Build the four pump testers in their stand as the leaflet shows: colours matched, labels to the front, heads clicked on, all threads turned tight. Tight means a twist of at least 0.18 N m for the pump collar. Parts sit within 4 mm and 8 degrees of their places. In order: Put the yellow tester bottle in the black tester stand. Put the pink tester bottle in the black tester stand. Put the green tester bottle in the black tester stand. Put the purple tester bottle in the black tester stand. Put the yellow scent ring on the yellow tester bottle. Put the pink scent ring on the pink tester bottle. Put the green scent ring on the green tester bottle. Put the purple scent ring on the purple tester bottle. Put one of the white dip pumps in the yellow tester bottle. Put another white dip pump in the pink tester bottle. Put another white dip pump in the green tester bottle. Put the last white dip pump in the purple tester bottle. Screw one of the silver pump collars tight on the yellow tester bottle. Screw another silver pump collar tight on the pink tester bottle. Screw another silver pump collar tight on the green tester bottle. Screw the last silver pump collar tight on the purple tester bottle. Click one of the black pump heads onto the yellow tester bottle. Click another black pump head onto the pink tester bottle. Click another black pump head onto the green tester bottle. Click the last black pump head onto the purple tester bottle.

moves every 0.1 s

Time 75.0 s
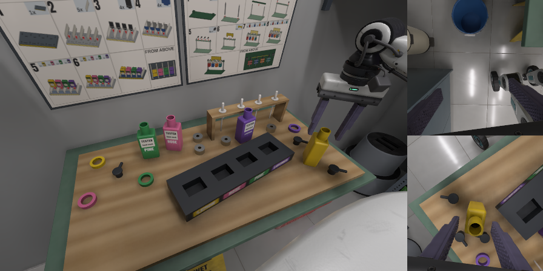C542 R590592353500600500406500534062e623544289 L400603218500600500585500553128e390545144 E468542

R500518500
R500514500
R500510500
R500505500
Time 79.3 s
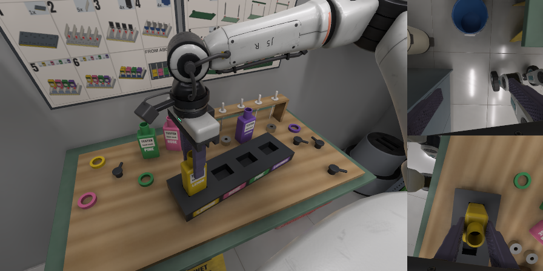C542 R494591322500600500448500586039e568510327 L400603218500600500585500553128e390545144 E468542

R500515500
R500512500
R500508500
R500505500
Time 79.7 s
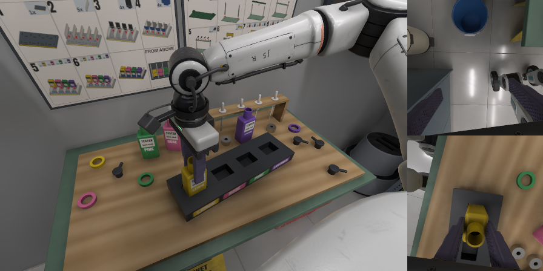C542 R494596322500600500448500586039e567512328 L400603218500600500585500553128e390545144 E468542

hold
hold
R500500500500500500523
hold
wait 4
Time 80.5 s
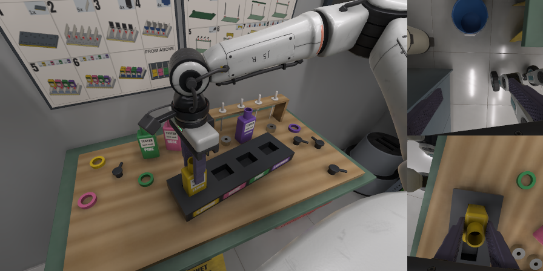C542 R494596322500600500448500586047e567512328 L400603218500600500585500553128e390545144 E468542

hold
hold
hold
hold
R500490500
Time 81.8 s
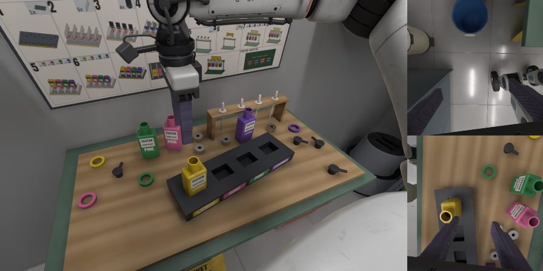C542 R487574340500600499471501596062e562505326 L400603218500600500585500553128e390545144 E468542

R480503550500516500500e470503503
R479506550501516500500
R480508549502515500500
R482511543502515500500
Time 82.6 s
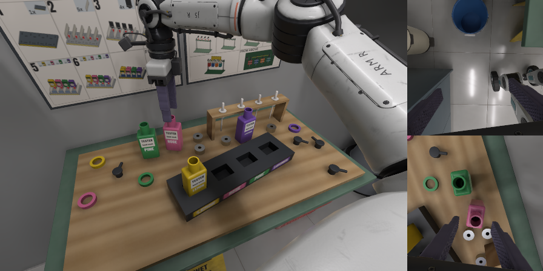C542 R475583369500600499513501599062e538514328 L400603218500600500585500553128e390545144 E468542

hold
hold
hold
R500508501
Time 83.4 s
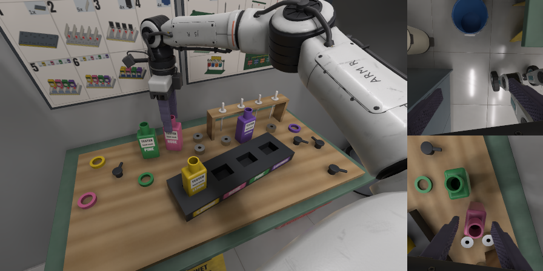C542 R474594369500600500512500599062e537518329 L400603218500600500585500553128e390545144 E468542

R500519500
R500515500
R500510500
R500505500
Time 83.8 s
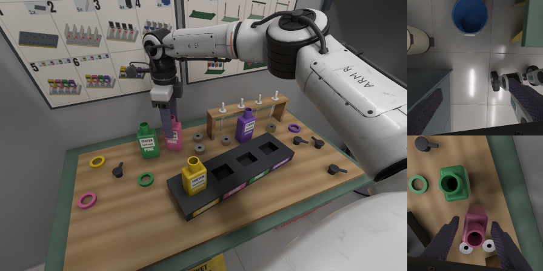C542 R474600369500600500512500599062e537521329 L400603218500600500585500553128e390545144 E468542

hold
hold
R500500500500500500462
hold
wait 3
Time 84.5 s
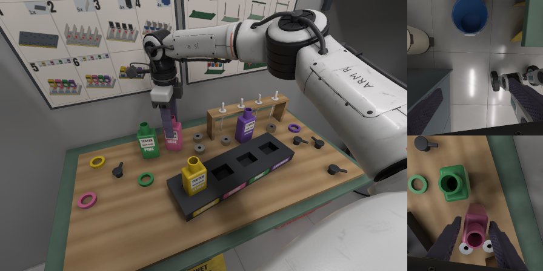C542 R474600369500600500512500599043e537521329 L400603218500600500585500553128e390545144 E468542

hold
hold
hold
R500491500500499500500
R502483499500497500500
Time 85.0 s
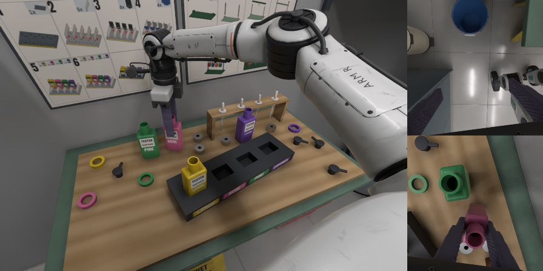C542 R474599369500600500511500599039e537521329 L400603218500600500585500553128e390545144 E468542

R508477493500493500500
R515474486500489500500e523480499
R524476479500488500500e534479499
R531481473499487500500e542483498
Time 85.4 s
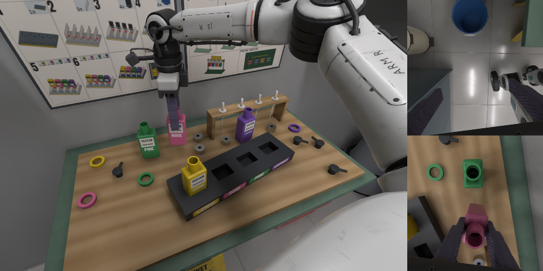C542 R481588364500600501497499600039e548513329 L400603218500600500585500553128e390545144 E468542

R535486469499487500500
R536489468499487499500
R536491468499487499500
R536493468498487499500
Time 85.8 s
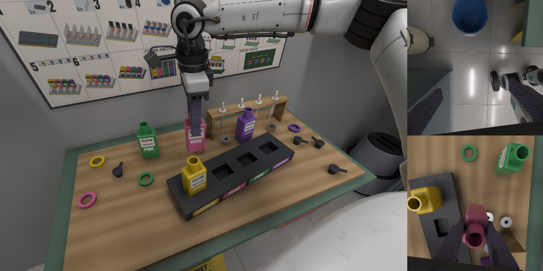C542 R496583350499600502477498597039e568509327 L400602218500600500585500553128e390545144 E468542

R536495468498487499500
R536498469499487499500e538504489
R530504474499487499500e531505490
R523511480499488499500e525507492
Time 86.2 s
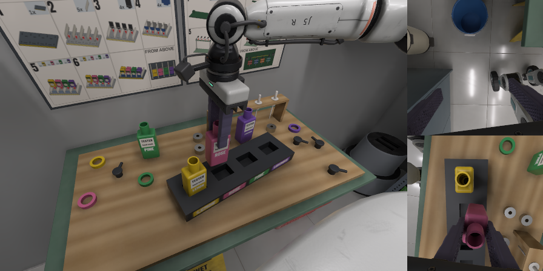C542 R511582337499600501458499591039e585511322 L400603218500600500585500553128e390545144 E468542

R513515489499490499500
R504515496500493500500
R501510499
hold
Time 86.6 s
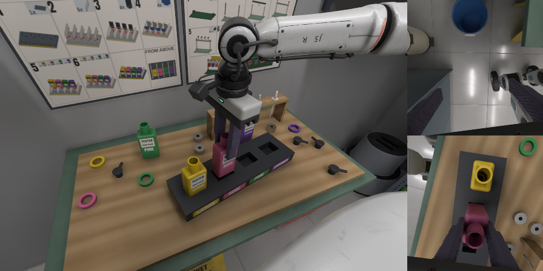C542 R514588334500600501448499586039e588514321 L400603218500600500585500553128e390545144 E468542

hold
hold
R499507500
R499514500
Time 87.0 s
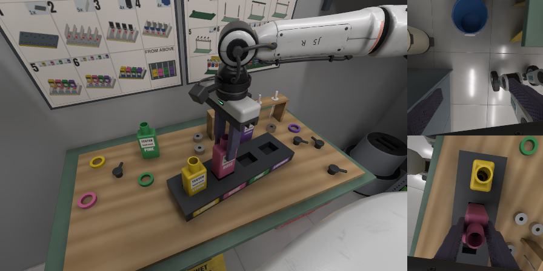C542 R514589334500600501448499586039e588514321 L400603218500600500585500553128e390545144 E468542

R500517500
R500515500500499500500
R500512500
R500509500500500500500
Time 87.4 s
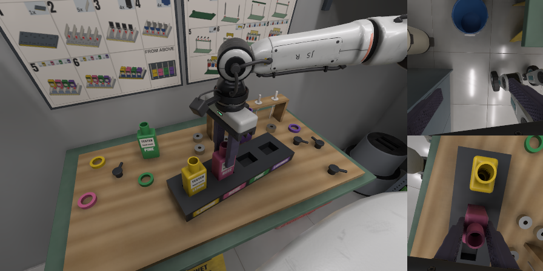C542 R514596334500600500448500585039e588517322 L400603218500600500585500553128e390545144 E468542

hold
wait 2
R500500500500500500523
hold
hold
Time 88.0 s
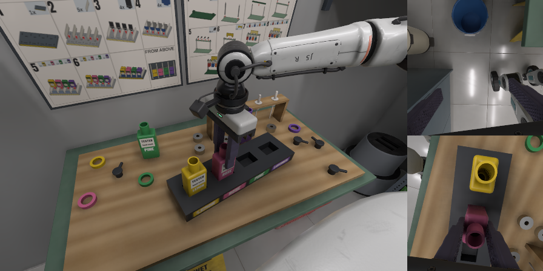C542 R514597334500600500448500585041e588517323 L400603218500600500585500553128e390545144 E468542

hold
hold
hold
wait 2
R500490500
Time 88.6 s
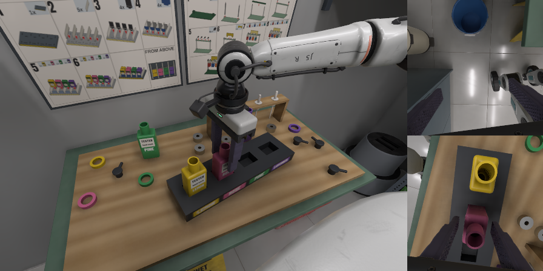C542 R514597334500600500448500585062e588517323 L400603218500600500585500553128e390545144 E468542

R500478500
R500466500
R498460501500501500500e497485496
R486462506500503500500e485480500
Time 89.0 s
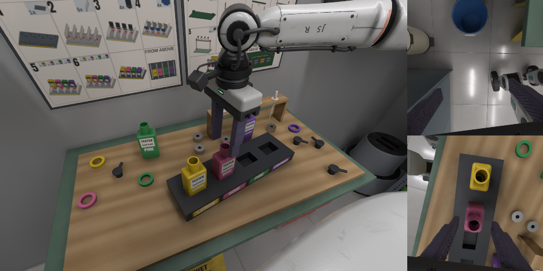C542 R513581334499600501449499586062e588513321 L400603218500600500585500553128e390545144 E468542

R474470512499506499500
R462482517499507499500
R455492520500507500500
R452499521501507500500
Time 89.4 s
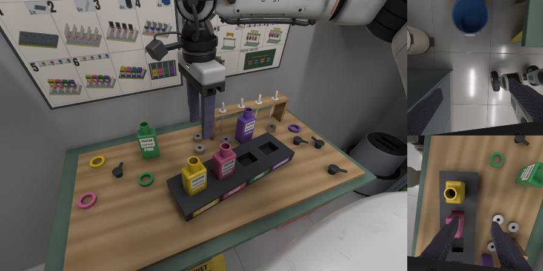C542 R496574342500600499458501591062e571506325 L400603218500600500585500553128e390545144 E468542

R451502522501507501500
R451504522501507501500e448498503
R452505523501507500500
R452505523501507500500
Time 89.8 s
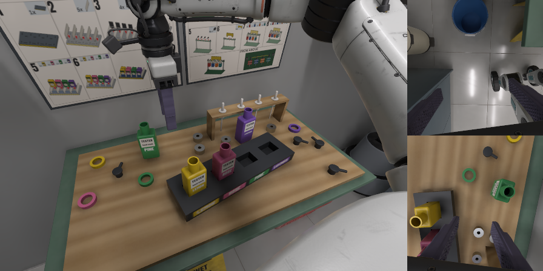C542 R474575352501600499468501595062e547506326 L400603218500600500585500553128e390545144 E468542

R452507522501507501500
R457510520501506501500
R464513517501506501500
R477516512502506501500
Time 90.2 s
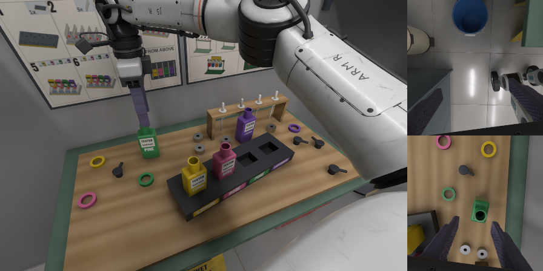C542 R457580359500600498478502598062e524513323 L400603218500600500585500553128e390545144 E468542

R489517507502506501500
R497511504
hold
hold
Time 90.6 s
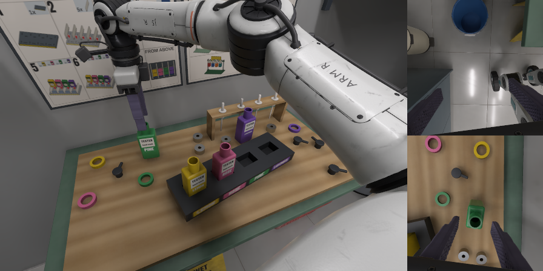C542 R455584360500600500482500598062e520516322 L400603218500600500585500553128e390545144 E468542

hold
R500509500
R499518500500499500500
R500523500
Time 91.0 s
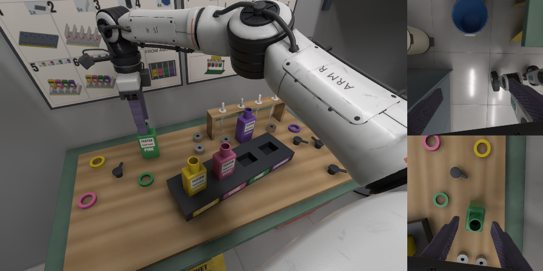C542 R455589360500600500481500598062e521518323 L400603218500600500585500553128e390545144 E468542

R500524500500499500500
R500522500
R499519500
R500515500
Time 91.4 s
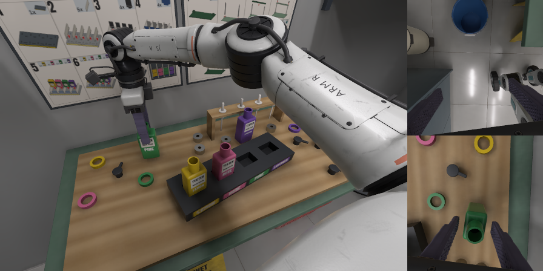C542 R455598360500600500481500598062e521523324 L400603218500600500585500553128e390545144 E468542

R500510500
R500505500
hold
R500500500
R500500500500500500462
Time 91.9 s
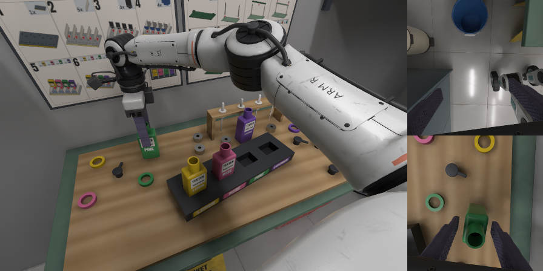C542 R455600360500600500481500598062e521524324 L400603218500600500585500553128e390545144 E468542

hold
hold
hold
hold
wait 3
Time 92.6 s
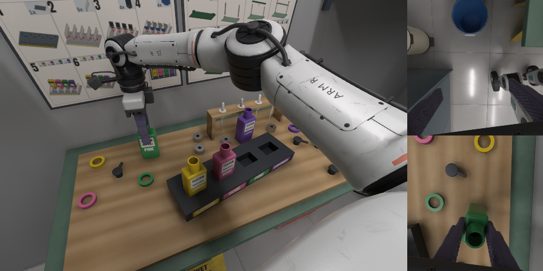C542 R455600360500600500481500598039e521524324 L400603218500600500585500553128e390545144 E468542

R502490501500499500500
R505481502500498500500
R518478506500497500500
R532482510500495500500
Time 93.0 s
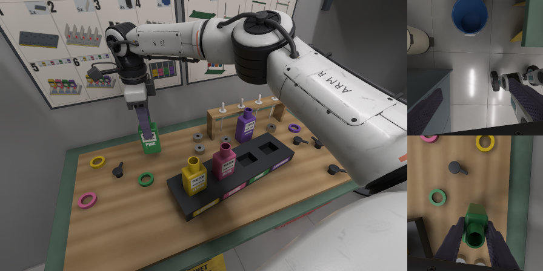C542 R459594362500600500478500597039e525520325 L400603218500600500585500553128e391545144 E468542

R542486512499495500500e539485510
R547490511499495499500
R550492508500495499500
R551492504500495500500
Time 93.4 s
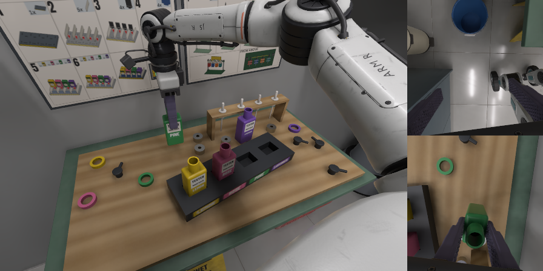C542 R479589366500600501470499595039e544515329 L400603218500600500585500553128e391545144 E468542

R551492500499495500500
R550493496499495499500
R549493491499495499500
R549492487499495499500
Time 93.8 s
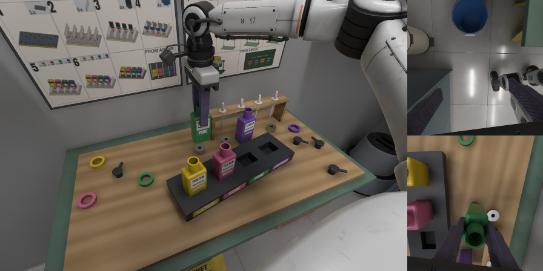C542 R501585364499600500462500593039e567513328 L400603218500600500585500553128e391545144 E468542

R548492483499495499500e548497486
R546493480499495499500
R545493476499495499500
R543495474499495499500
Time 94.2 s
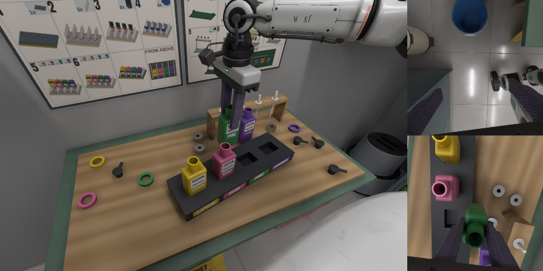C542 R519582357500600500456500590039e589514321 L400603218500600500585500553128e390545144 E468542

R537501474499495499500
R529508477499495499500
R516514486499496499500
R506516495
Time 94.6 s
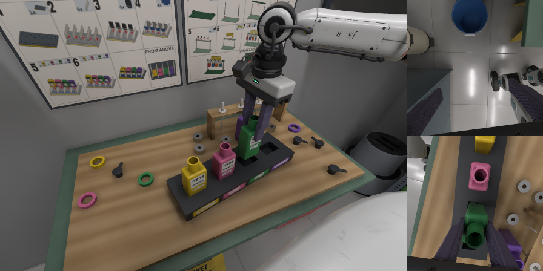C542 R534585346500600500449500586039e602521314 L400603218500600500585500553128e390545144 E468542

R501511499500499500500
hold
hold
hold
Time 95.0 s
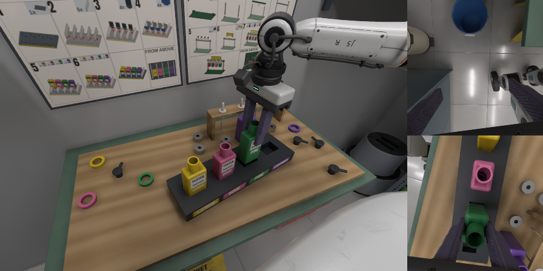C542 R534588346500600500448500585039e602522314 L400603218500600500585500553128e390545144 E468542

R500507501
R500514501
R500517500
R500516500500500500500
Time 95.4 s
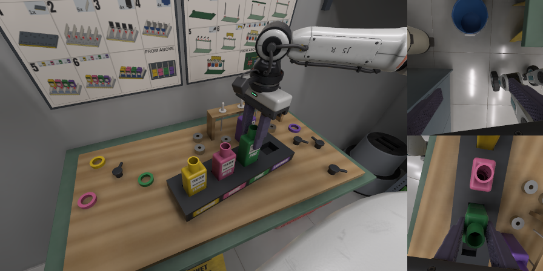C542 R534592346500600500448500585039e602523314 L400603218500600500585500553128e390545144 E468542

R500512500
R500508500
R500504500
R500501500
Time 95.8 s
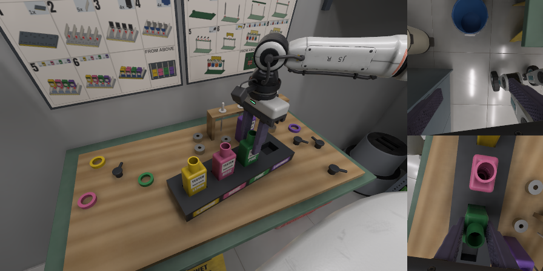C542 R534597346500600500448500585039e602524315 L400603218500600500585500553128e390545144 E468542

hold
hold
R500500500500500500523
hold
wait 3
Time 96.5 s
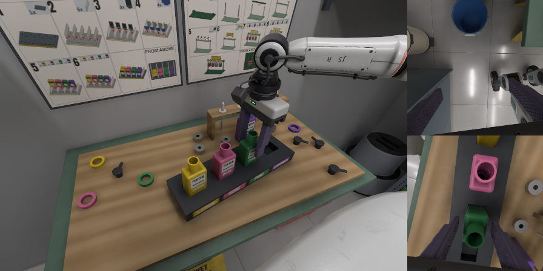C542 R534597346500600500448500585062e602524315 L400603218500600500585500553128e390545144 E468542

hold
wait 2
R500490500e500494499
R500479500
R500468500
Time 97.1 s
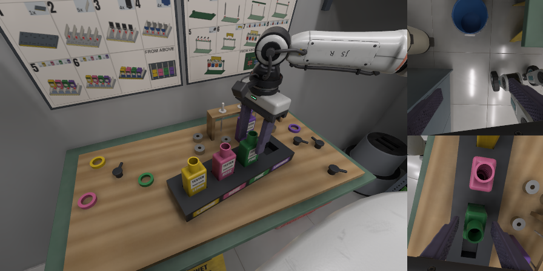C542 R534593346500600500448500585062e602522314 L400603218500600500585500553128e390545144 E468542

R500463500500501500516
R500470502500506500500
R500482504499511499500
R501489508499515499500
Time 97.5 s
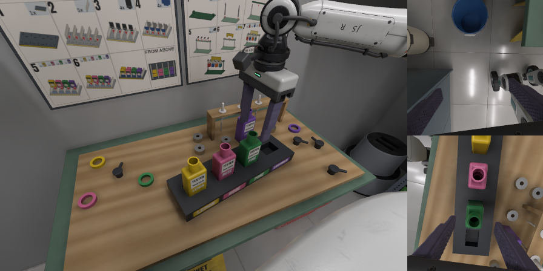C542 R534580347500600499456501590078e601519314 L400603218500600500585500553128e390545144 E468542

R501490512500517500500
R502492515500517500500
R502494518501517500500e494492502
R502496519501518500500
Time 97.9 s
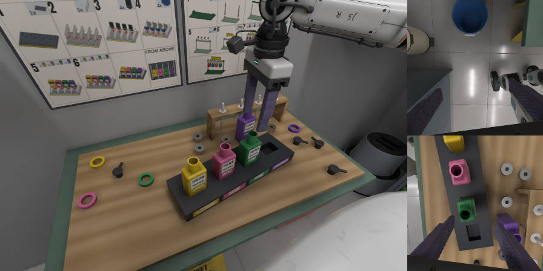C542 R535576353500600499481501598078e599517315 L400603218500600500585500553128e390545144 E468542

R502496519500518500500
R503498520500518500500
R502499520501517500500
R502499519501517500500
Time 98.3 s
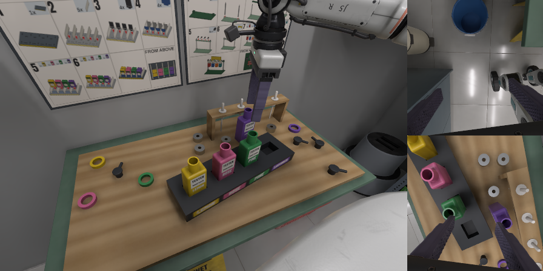C542 R536575362500600499508501600078e596515317 L400603218500600500585500553128e390545144 E468542

R502499520500518500500
R502500520500518500500
R502502519501517499500
R502503519501517499500
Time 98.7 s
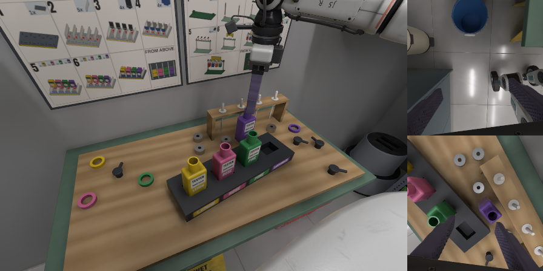C542 R537575371500600499535501594078e591514319 L400603218500600500585500553128e390545144 E468542

R502504518501517500500
R502506515500518500500e492497503
R502507513500518500500
R501508510501517500500
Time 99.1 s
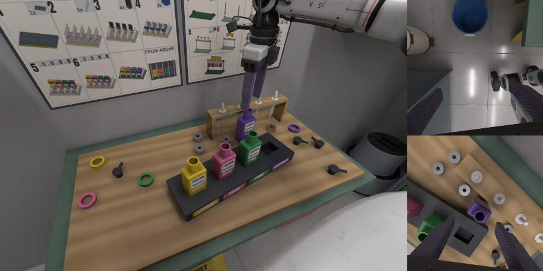C542 R538578378500600499559501581078e587513322 L400603218500600500585500553128e390545144 E468542

R501510507501517500500
R500510504501517500500
R500508503500517500500
R500508501500516500500
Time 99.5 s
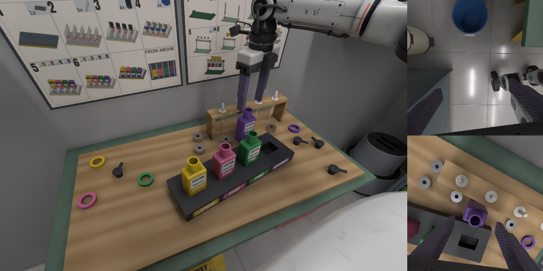C542 R538582380500600500578500562078e586515322 L400603218500600500585500553128e390545144 E468542

R500507500500513500500
R500505500500507500500
hold
R500500500
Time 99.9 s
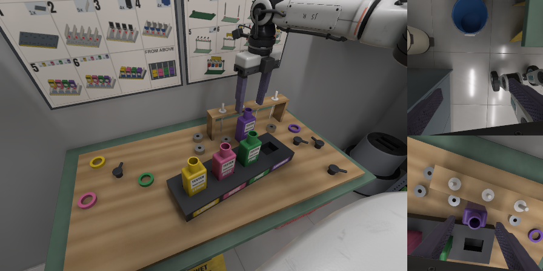C542 R538584380500600499585500552078e586515323 L400603218500600500585500553128e390545144 E468542

hold
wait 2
R500508500500501500500
R500517499
R500523499
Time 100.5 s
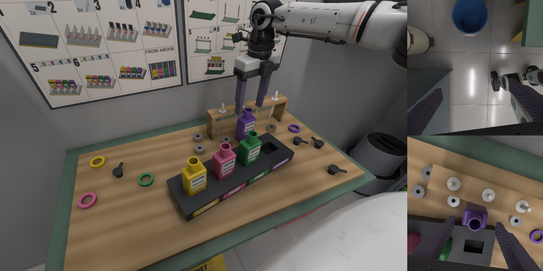C542 R538587380500600500586500551078e587517323 L400603218500600500585500553128e390545144 E468542

R499524500501501500500
R499522500
R500519500500500500500
R501515500
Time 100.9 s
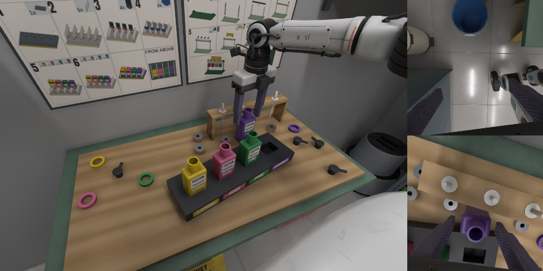C542 R538596380500600500586500551078e587520324 L400603218500600500585500553128e390545144 E468542

R500510500
R500505500
hold
hold
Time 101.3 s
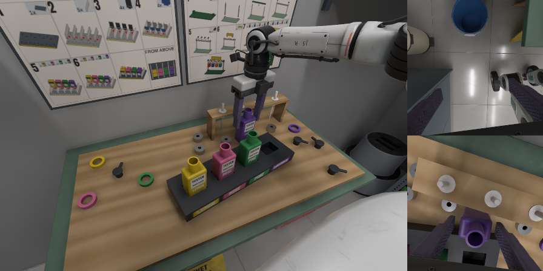C542 R538600380500600500586500551078e587521324 L400603218500600500585500553128e390545144 E468542

R500500500500500500462
hold
hold
hold
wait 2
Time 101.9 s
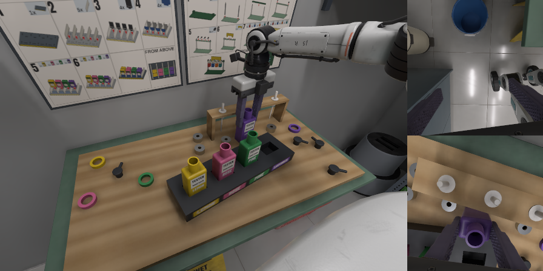C542 R538600380500600500586500551055e587521324 L400603218500600500585500553128e390545144 E468542

hold
hold
R500489500
R502477498
R508470489
